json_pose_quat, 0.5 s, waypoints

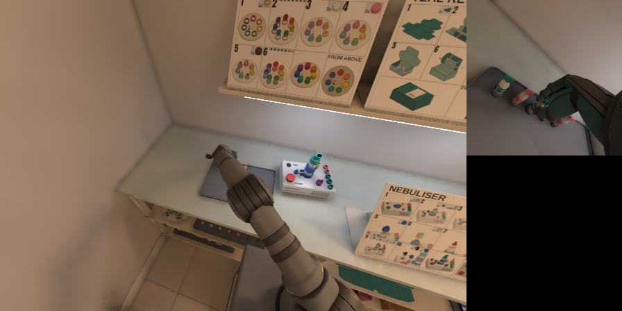R 538 352 43, 0 1 -100, 98 -18 0, 9, tips 13 27 104, 20 49 105, 6 49 105. Base. Head 17 49. Camera 15 183 734, 63 19 -75, 29 -96 0
{"arm": {"position": [0.538, 0.352, 0.043], "rotation": [0.002, -0.768, -0.641, -0.003], "gripper": 0.009, "thumb": [0.013, 0.027, 0.104], "index": [0.020, 0.049, 0.105], "middle": [0.006, 0.049, 0.105]}, "base": [0.000, 0.000, 0.000], "head": [0.299, 0.849]}

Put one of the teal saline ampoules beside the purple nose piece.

{"arm": {"position": [0.538, 0.349, 0.077], "rotation": [-0.003, -0.770, -0.638, -0.001], "gripper": 0.000, "thumb": [0.014, 0.037, 0.102], "index": [0.019, 0.044, 0.104], "middle": [0.005, 0.044, 0.103]}}
